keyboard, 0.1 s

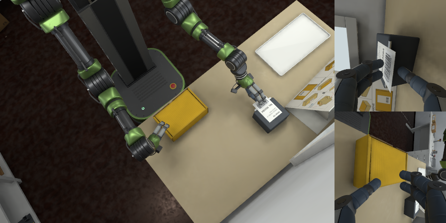R -211 1357 361, 35 61 71, 38 -78 49, 33, tips 0 -25 145, 12 25 146, -12 25 147. L 233 1438 506, 57 38 -73, -23 93 30, 25, tips 0 22 145, 12 -20 147, -12 -20 147. Base. Camera 2334, -13 94 31, 99 14 0

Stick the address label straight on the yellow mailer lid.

L> x9
